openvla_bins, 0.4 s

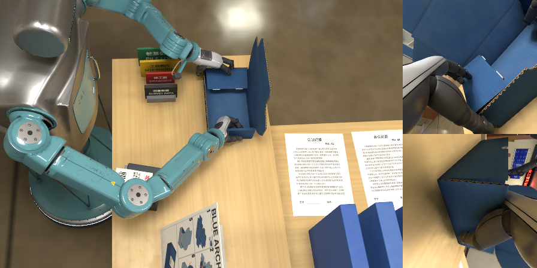R 125 2 1579, 68 29 67, 2 -92 38, 3, tips 13 36 124, 20 53 125, 5 55 125. L 43 -212 1613, 12 28 95, -99 6 11, 91, tips 15 5 125, 23 -99 125, 3 -103 124. Base. Camera 1453, 6 -41 -91

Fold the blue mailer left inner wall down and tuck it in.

128 128 128 128 128 128 0 128 128 128 128 128 128 128 128 128 135 122 132 119 145 159 237 128 128 128 127 128 128 129 130 129 128 128 128
